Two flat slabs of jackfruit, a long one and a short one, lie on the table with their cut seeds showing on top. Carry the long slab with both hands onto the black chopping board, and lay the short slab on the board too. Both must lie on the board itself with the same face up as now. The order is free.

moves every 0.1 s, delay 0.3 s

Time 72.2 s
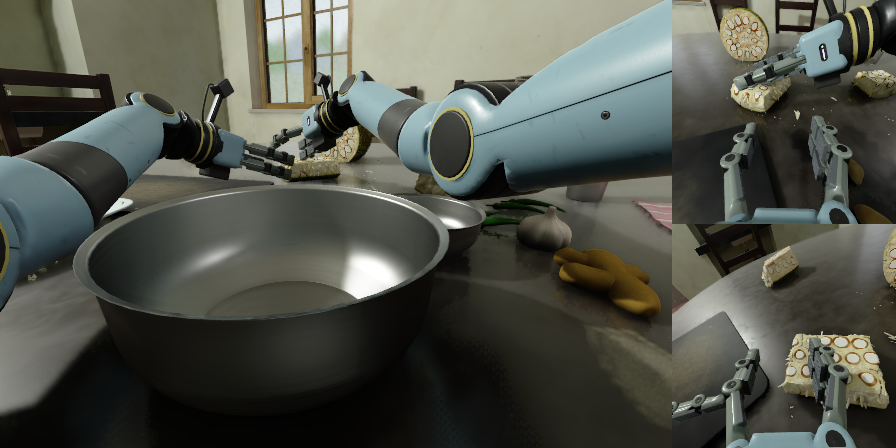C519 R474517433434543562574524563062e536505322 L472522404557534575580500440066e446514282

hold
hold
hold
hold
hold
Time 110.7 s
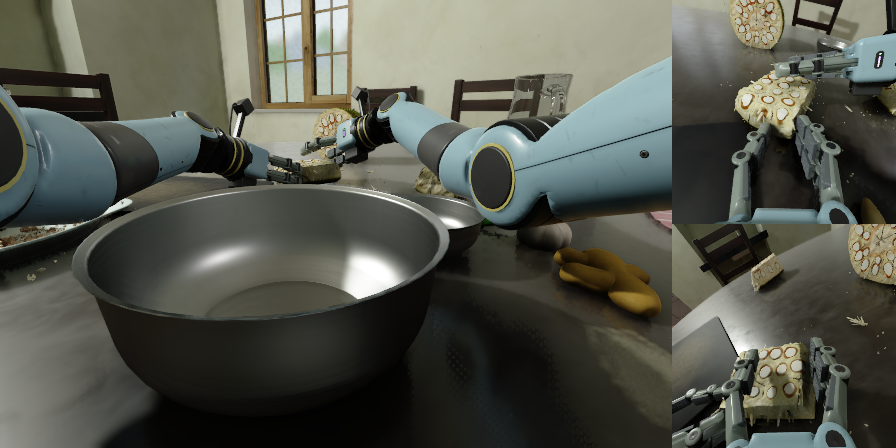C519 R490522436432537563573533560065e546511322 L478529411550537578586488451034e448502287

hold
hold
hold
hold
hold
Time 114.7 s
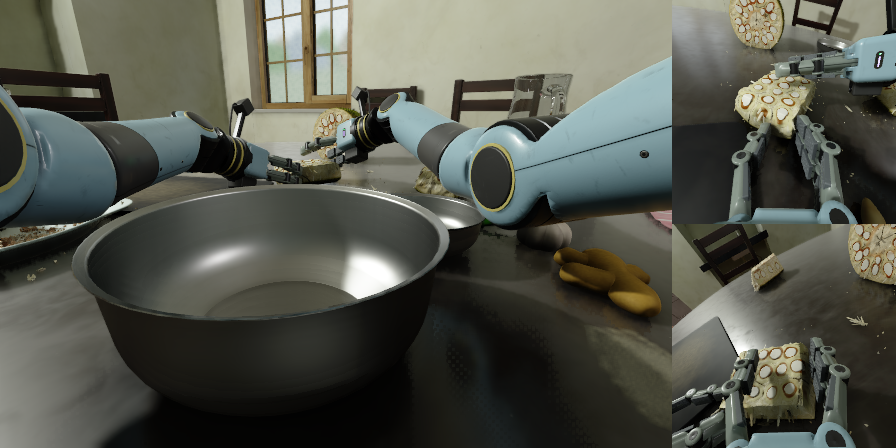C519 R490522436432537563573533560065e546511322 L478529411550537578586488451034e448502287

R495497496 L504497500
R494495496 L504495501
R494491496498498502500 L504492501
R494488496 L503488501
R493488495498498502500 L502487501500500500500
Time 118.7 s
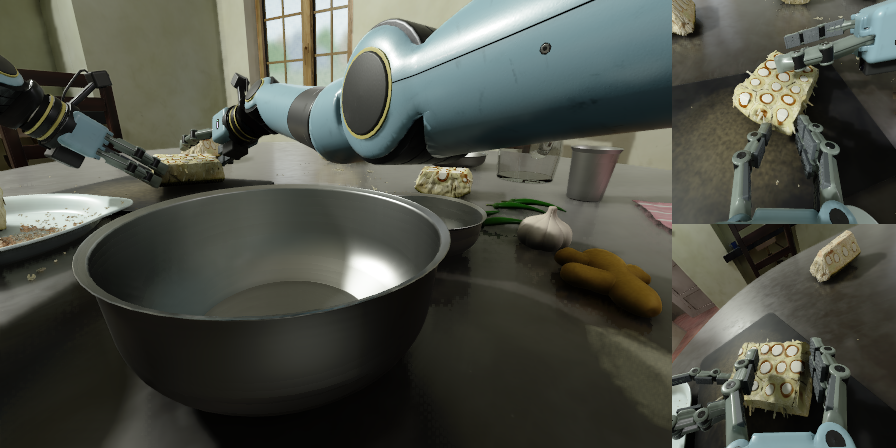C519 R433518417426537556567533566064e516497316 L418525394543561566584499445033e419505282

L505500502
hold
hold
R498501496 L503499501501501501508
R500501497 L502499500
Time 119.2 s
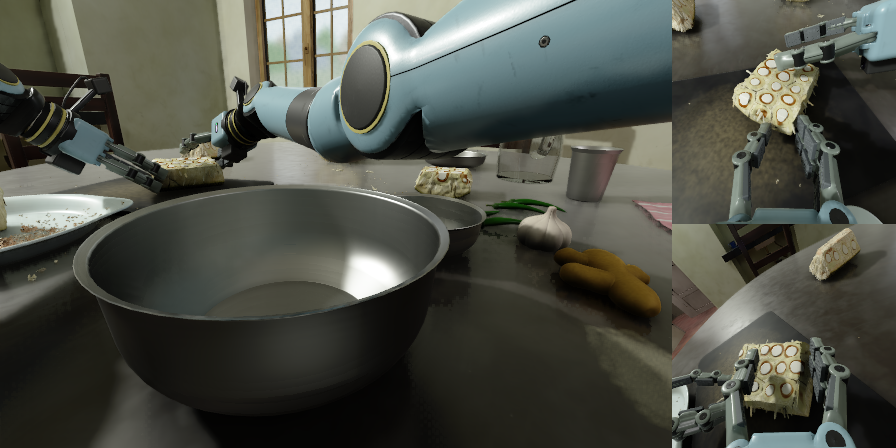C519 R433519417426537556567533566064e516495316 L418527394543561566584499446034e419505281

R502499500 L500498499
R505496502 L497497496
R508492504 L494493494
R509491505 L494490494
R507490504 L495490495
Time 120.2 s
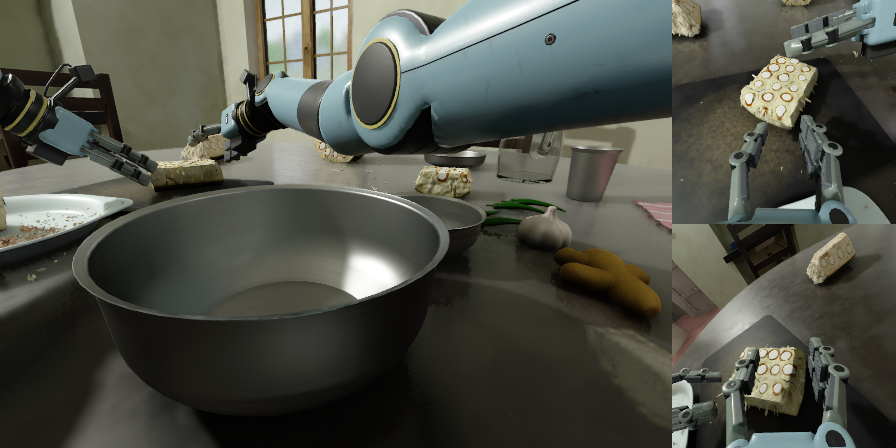C519 R436515419425537555566535566062e518495318 L415522391543561567584501445042e417507280

R500498500 L501498499
R500492499501500500500e500490500 L501492499e500492500
R500482499e501471500 L501483499e501480499
R502470498e501462499 L500473499e501470498
R503461497502500501500e502471496 L500472499e501468498
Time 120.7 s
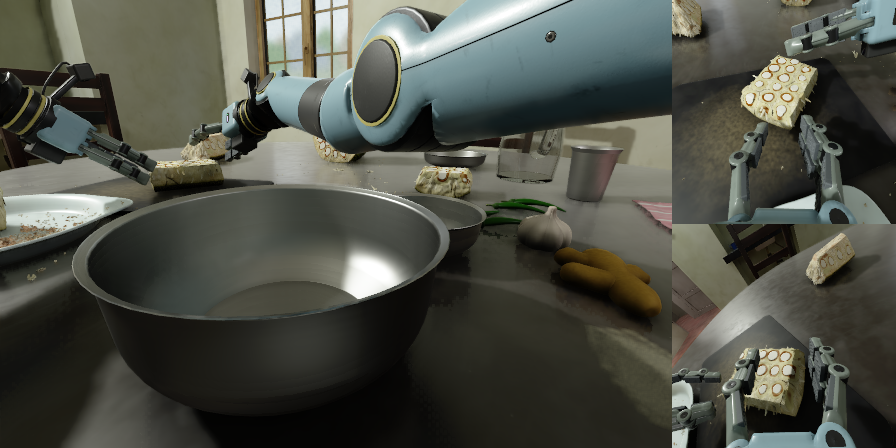C519 R437515419425537555566535566063e518494318 L415522391543561566584500445042e417507280

R502459497502500501500e502477495 L500476500e501468498
R501462497502500501500e501475496 L500481500e501470498
R500470497e501465497 L500487499e501472498
R500485498501500500500e501468499 L500495499e501480498
Re500485500 L500500500
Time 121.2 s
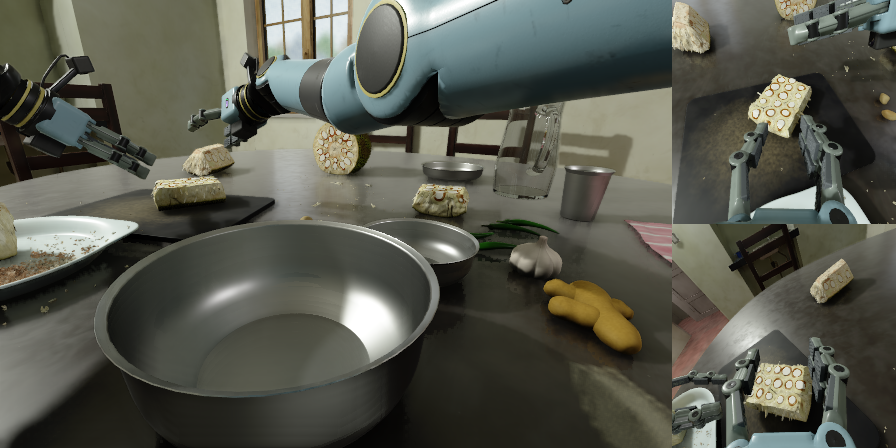C519 R435506420425535556566534567063e517489318 L413519393544561567583500445042e415502281

L500502500
hold
hold
R508499501500500499540 L496496498500499501540
R517502504500499497540 L491496498500498501540
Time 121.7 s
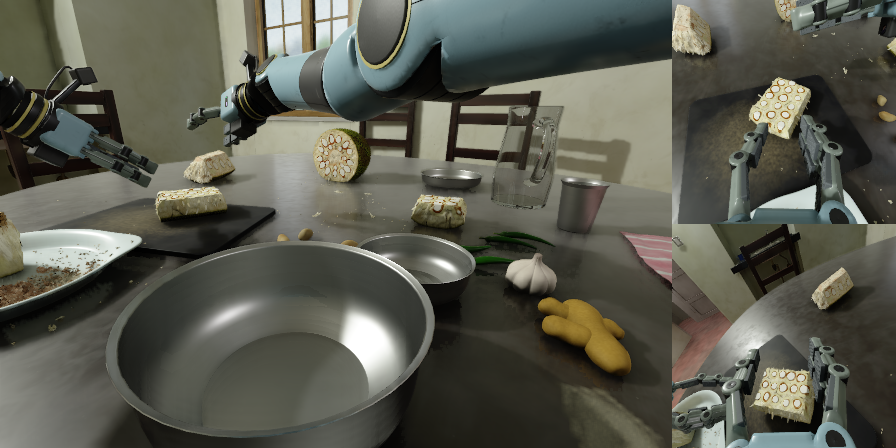C519 R435508417424534556565533568063e517486315 L412525390543561567584500446042e416501277

R530506507500497495539 L485494498501498502540
R541507509500496494500 L478490497501497504540
R553511511500495492500 L471488495501496505539
R560513511500494490500 L468488495501495506500
R563513508500494490500 L466487495502495506500
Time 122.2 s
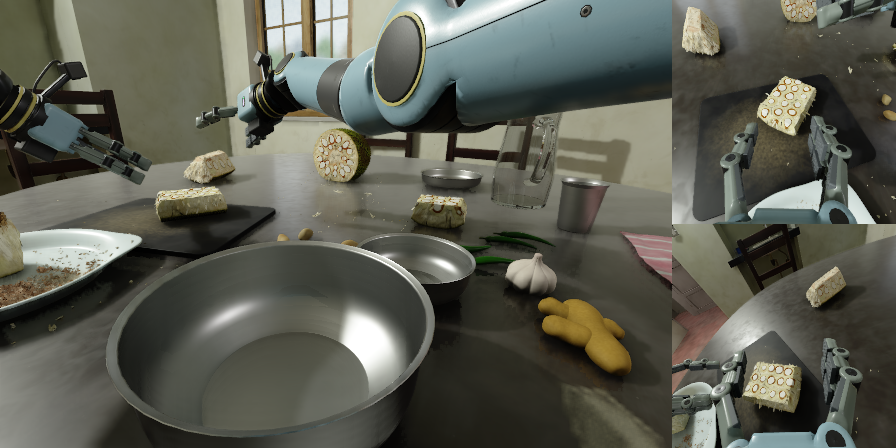C519 R444509419425538554565529570096e521492316 L408522389540561568585503448072e415501277

R564513504500493489500 L466486494502495506500
R565514500500493489500 L466487493501495506500
R565512497499493489500 L467487493501495506500
R565512493499493488500 L471488493501496505500
R565511490499493488500 L475490493501496504500
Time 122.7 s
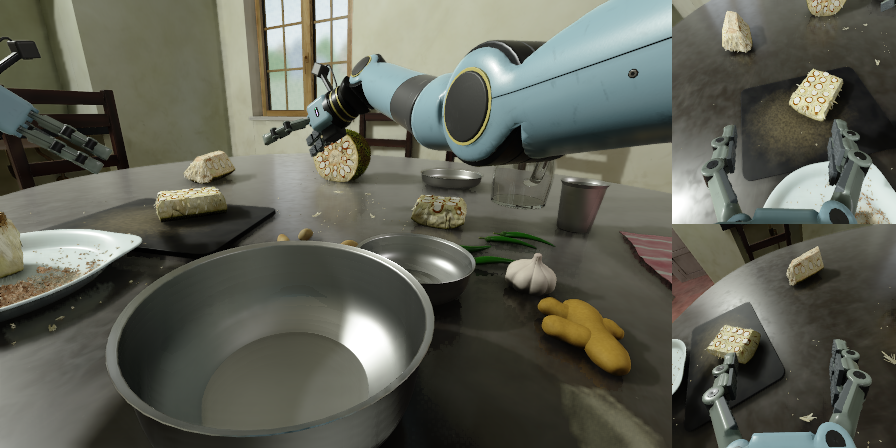C519 R480517424428553545560516578104e541500322 L388515386525564573589514457104e407498274

R564511487498492488500 L482492495500497503500
R564509484497492487500 L489495497500498502500
R563507480497492487500 L495497499
R562507477497492487500 L498499499
R559506477497492488500
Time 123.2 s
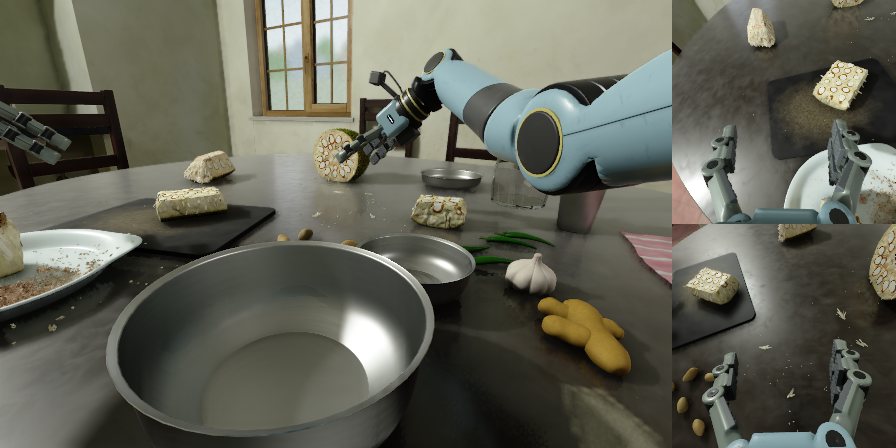C519 R515523419436569535552506585104e559505322 L376511383517564575590520462104e403496273

R554507477496493489500
R543508480496494491500
R530509485497495493500
R517509491498497495500
R507507495
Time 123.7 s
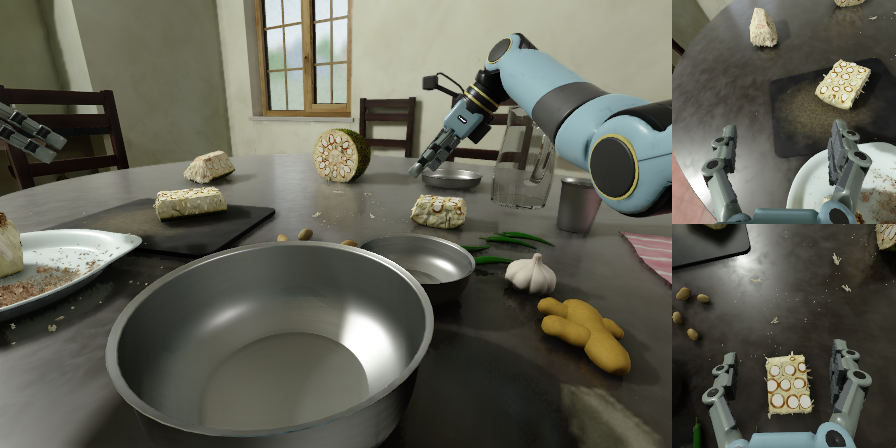C519 R545528408448582523542500591104e574509319 L376511383516564575590521462104e403496272

R502503498
hold
R500500500
hold
R500500500
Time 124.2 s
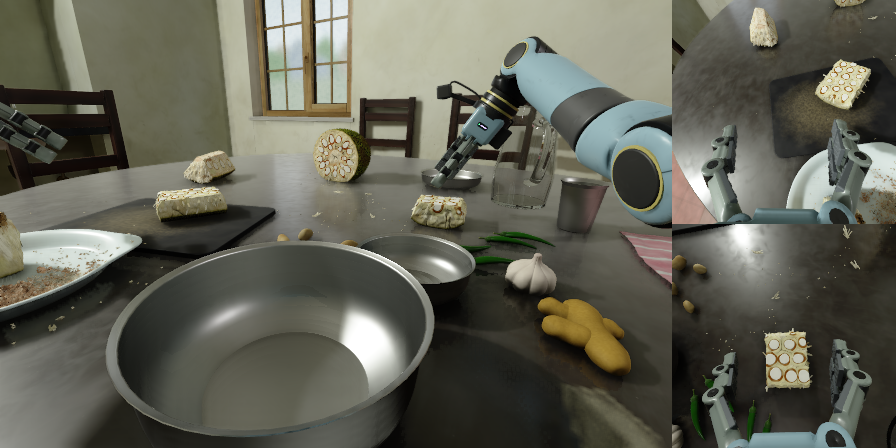C519 R549531405451585521539500592104e577510318 L376511383516564575590521463104e403496272

R500503500
R500509500
R499517500
R498523501500499500500
R498524501
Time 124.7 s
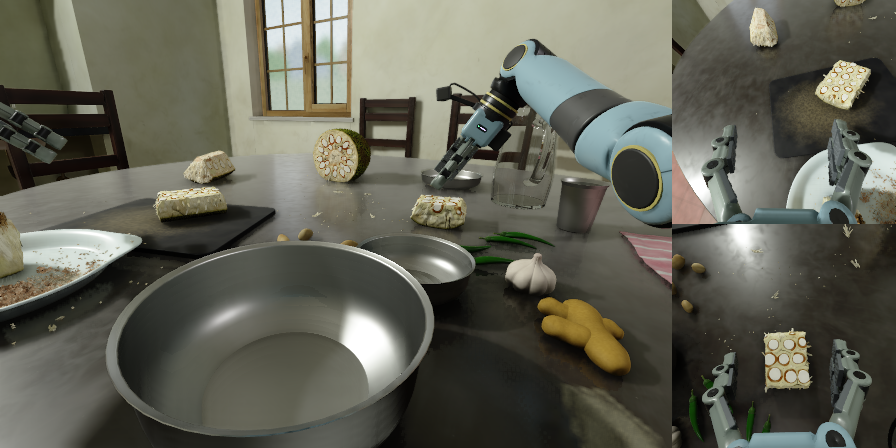C519 R549533406451585521539500592104e577511318 L376511383516564575590521463104e403496272

R499523500
R499520500
R499516500
R499510500
R499506500
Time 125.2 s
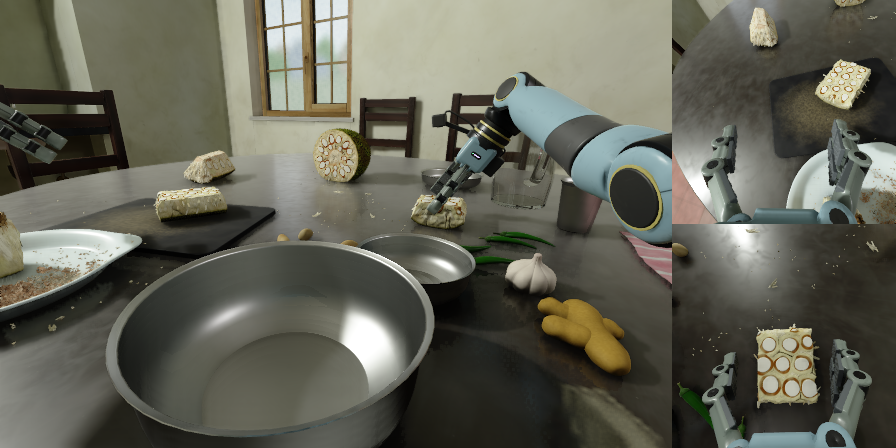C519 R548544406451585520538500592104e576514317 L376511383516564575590521463104e403496272

hold
hold
R501499499500500500466
hold
hold
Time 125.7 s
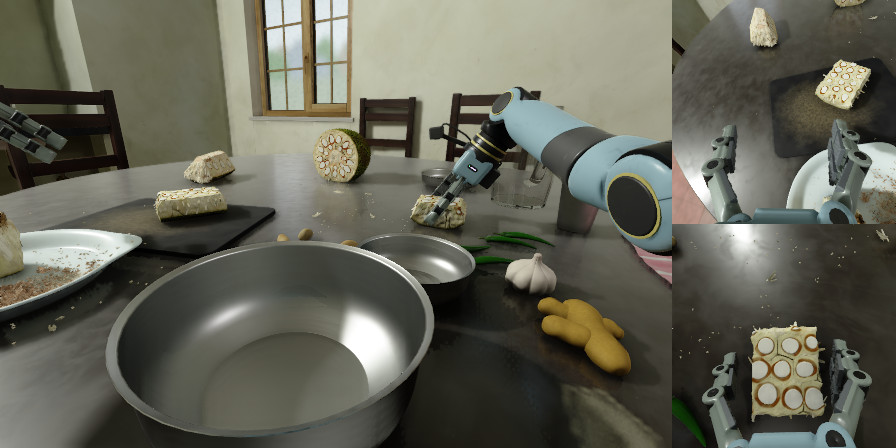C519 R548549406451585520538500592104e575516316 L376511383516564575590521463104e403496272

hold
hold
R500500500
hold
hold
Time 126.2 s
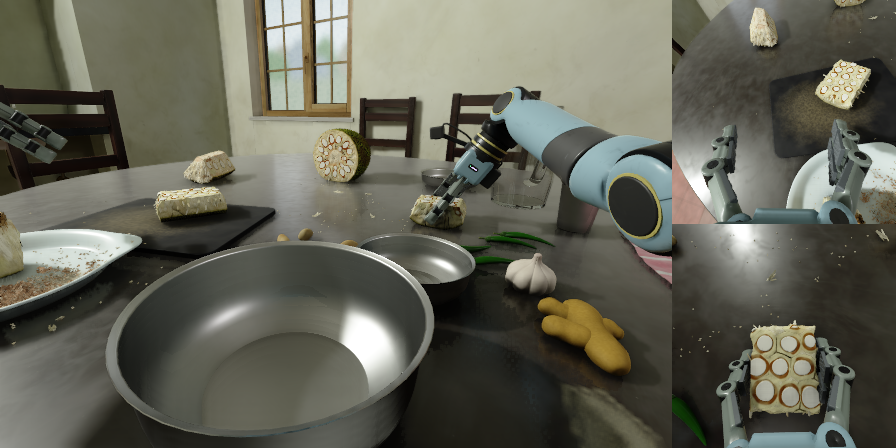C519 R548548406451585520538500592072e576516316 L376511383516564575590521463104e403496272

R500497500
R500493500
R499486500
R498481499
R495478499
R492478499
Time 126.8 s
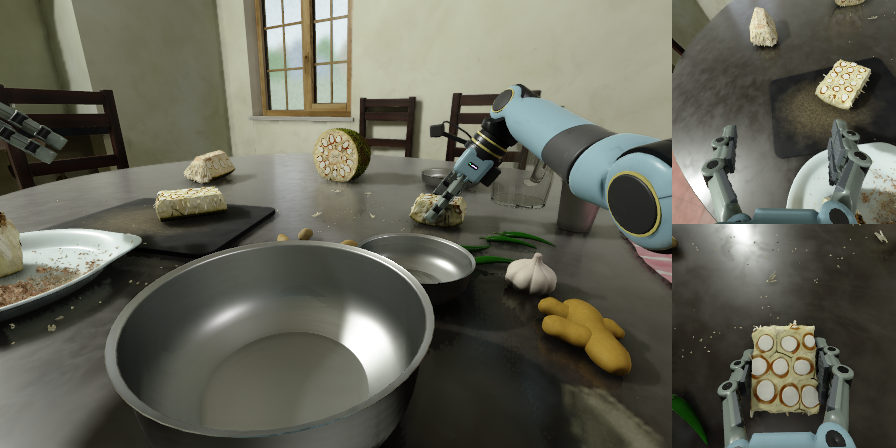C520 R548546406451585520538500592072e575515317 L376511383516564575590521463104e403496272

R492482499
R494487499
hold
hold
R500498499
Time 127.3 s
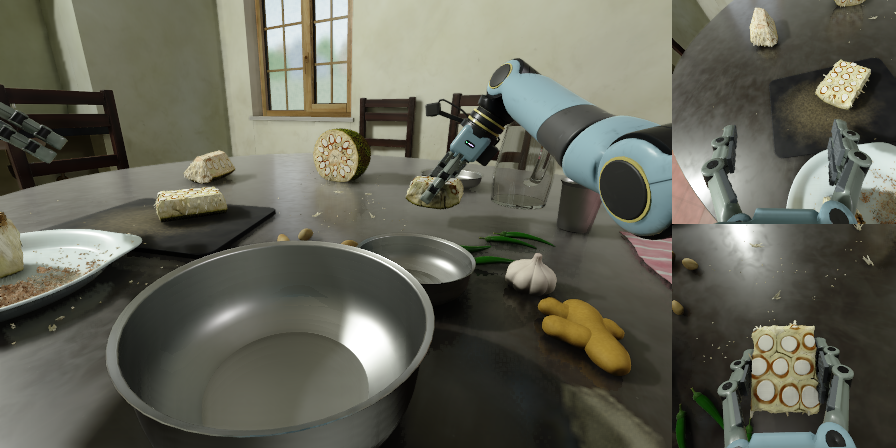C519 R545537406451585520538500592072e574512318 L376511383516564575590521463104e403496272

R500498499
R499498499
R492499500500499500500
R483498500500498500500
R469498500501496500500
R458498500501495500500
R448498501500494500500
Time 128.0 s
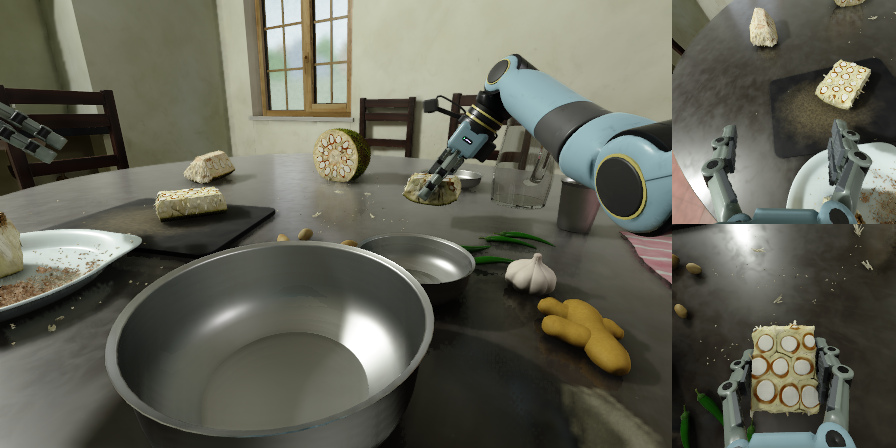C519 R542537406451585519537501593072e571512319 L376511383516564575590521463104e403496272

R443497500500494500500
R440497497500494500500
R440497493500495500500
R440497489501495500500
R440498487501496501500
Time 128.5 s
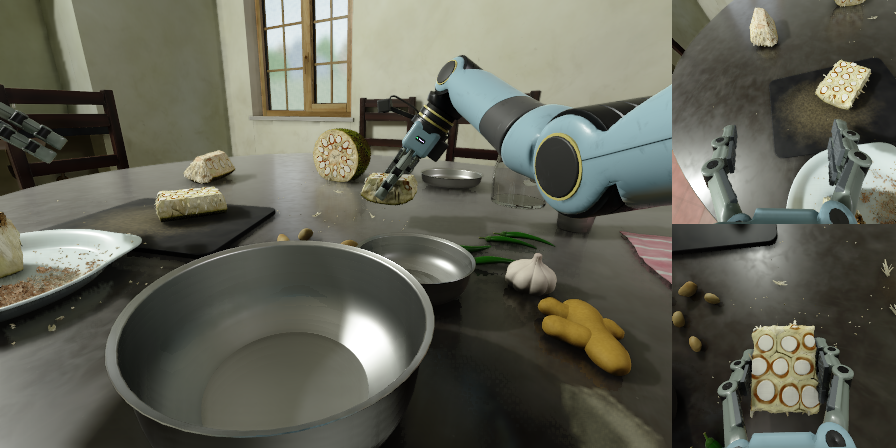C519 R520536406449585515529500596072e558509321 L376511383516564575590521463104e403496272

R441499484500497501500
R442499482
R444499480
R446499479
R448500479500501501500
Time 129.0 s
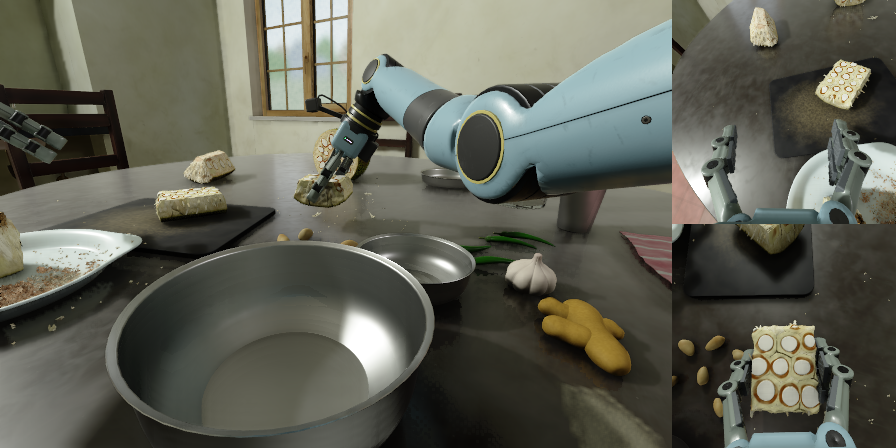C519 R484536399448585511520500598072e535506318 L376511383516564575590521463104e403496272

R450500480500502501500
R452502481500503500500
R455502483500503500500
R460503485
R466504487501502501500
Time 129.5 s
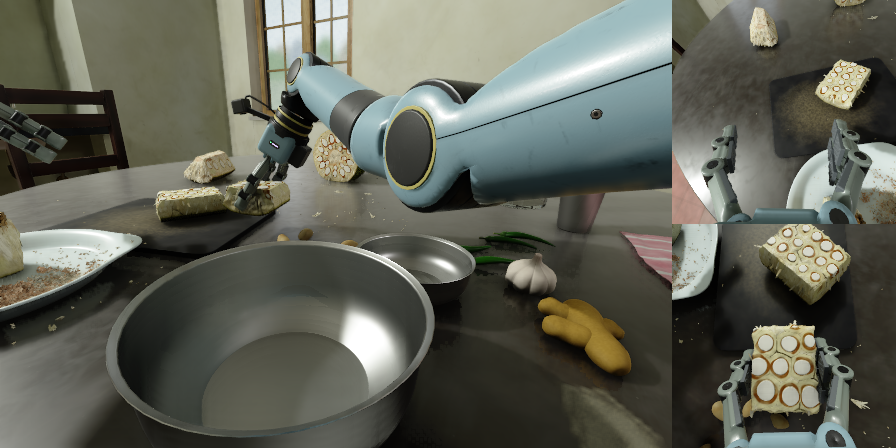C519 R458537389448585511522500598072e522506313 L376511383516564575590521463104e403496272

R475508490
R484510493500501500500
R492509497
R497508499
R499507499
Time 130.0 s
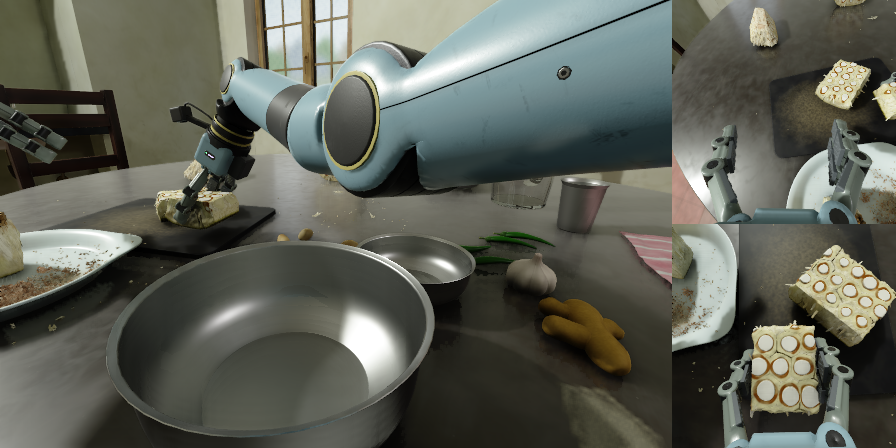C519 R437542381449585514526500597072e510501307 L376511383516564575590521463104e403496272

R499505499500500501519
R500502499
hold
hold
hold
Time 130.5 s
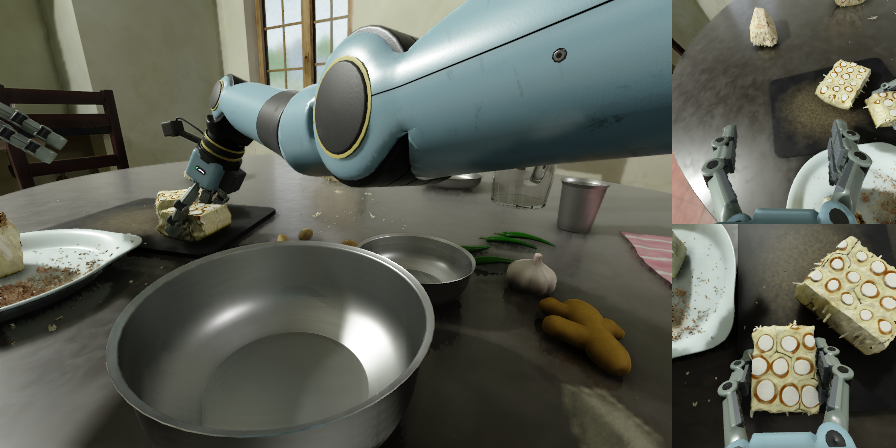C519 R435546381448585514526500597076e510501307 L376511383516564575590521463104e403496272

hold
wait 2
R500497499
R500493499
R500487499
R501481499
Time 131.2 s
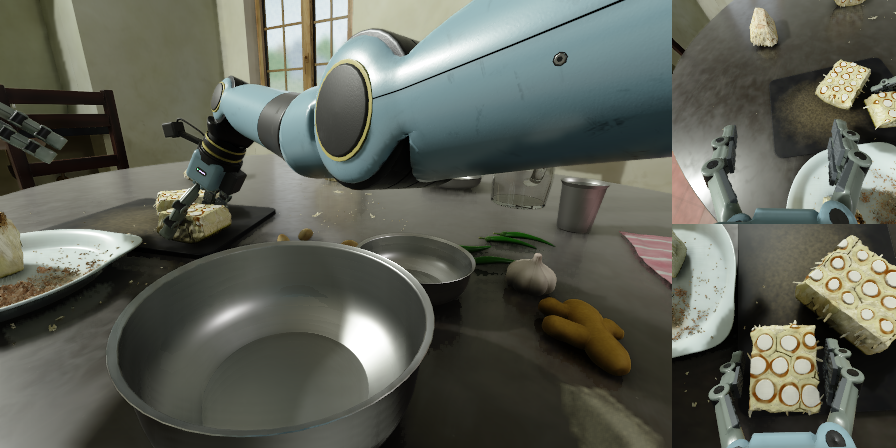C519 R435546381449585514526500597092e510501307 L376511383516564575590521463104e403496272

R502476499
R504472498500500500512
R510469498
R516469498
R523472499
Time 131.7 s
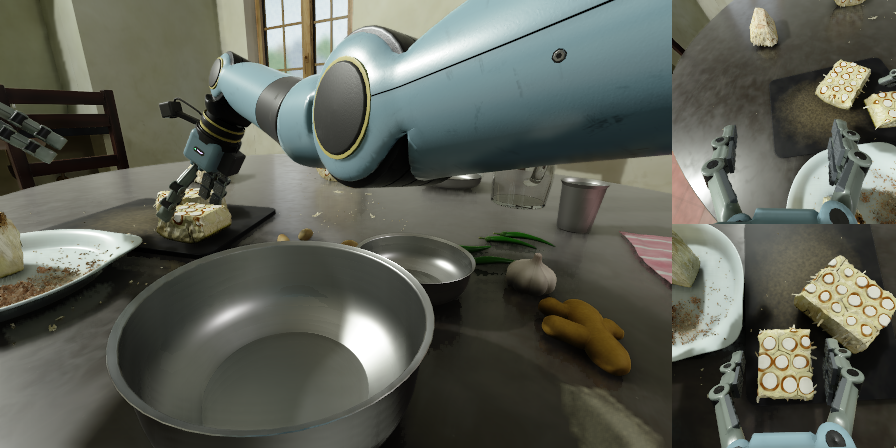C519 R436537381449585514526500596092e510500307 L376511383516564575590521463104e403496272

R528474500
R531479502
R529483502
R521488502
R514493501
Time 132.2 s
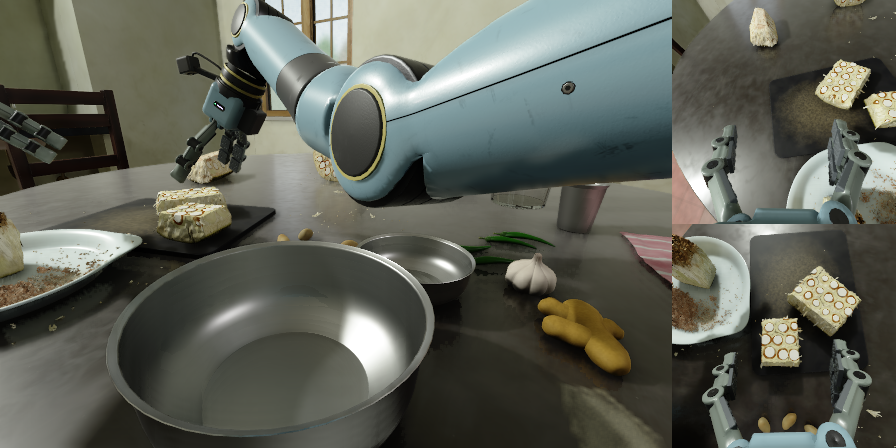C519 R447522380448584514527500596104e513504308 L376511383516564575590521462104e403496272

R507496500
hold
hold
hold
hold
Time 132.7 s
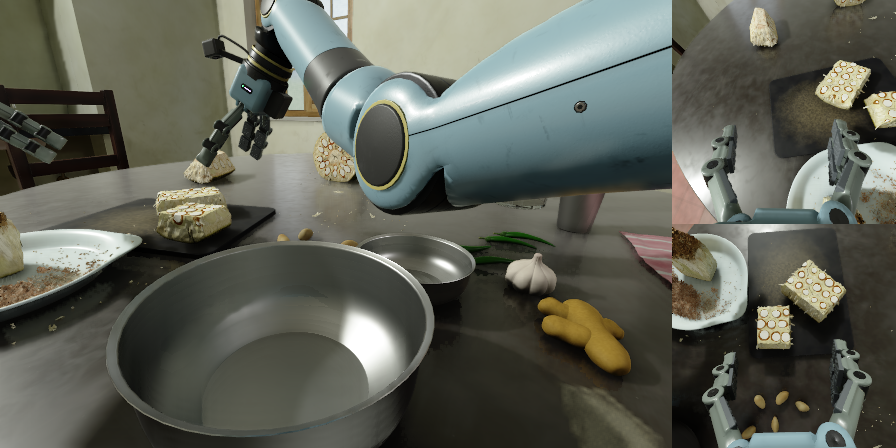C519 R455517381448584514526500596104e517506310 L376511383516564575590521463104e403496272

hold
hold
hold
hold
hold
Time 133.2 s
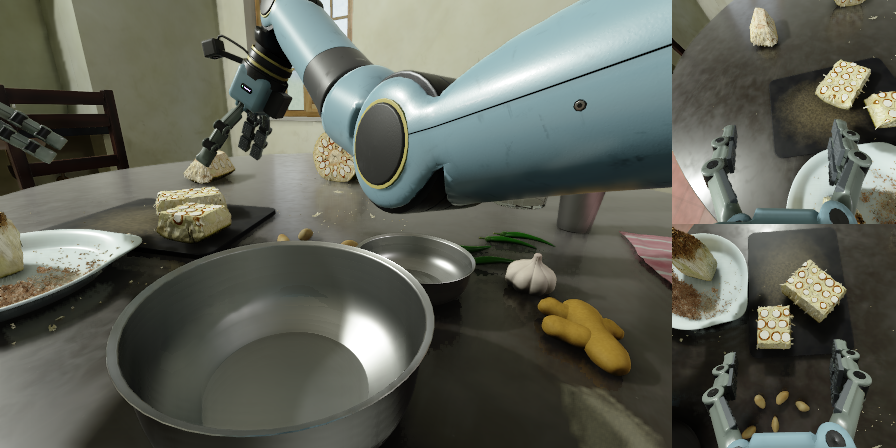C519 R455517381448585514526500596104e517506310 L376511383516564575590521463104e403496272

hold
